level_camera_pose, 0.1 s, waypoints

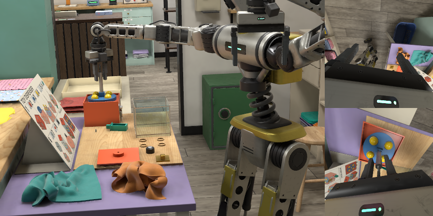R -286 489 2252, 0 100 0, 85 0 53, 30. L 234 253 1307, 0 100 0, -100 0 7, 110. Base. Camera 697, -1 27 96, 100 4 0
R429622813500600500585500553030 L559563577500600500400500507110 B500500500

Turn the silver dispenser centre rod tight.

R429622813500600500548500588030 B499500500
